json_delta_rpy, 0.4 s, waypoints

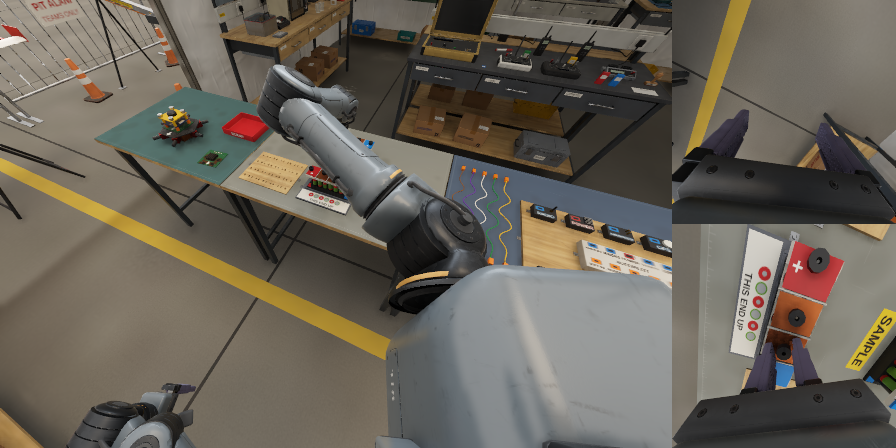R 224 -733 101, 0 -1 -100, 16 -99 1, 26. L 534 30 20, 0 0 -100, 0 100 0, 94. Base. Head -85 55. Camera 166 -72 716, 5 -57 -82, -100 -8 0

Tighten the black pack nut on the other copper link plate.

{"right": {"position": {"x": -0.8, "y": 0.0, "z": 0.1}, "rotation": {"roll": 0.4, "pitch": 0.2, "yaw": 48.3}}, "left": {"position": {"x": -0.3, "y": 0.3, "z": 0.2}}, "base": {"forward": -0.2, "left": -0.2, "turn_left": 0.0}, "head": {"pan": 0.1, "tilt": 0.0}}
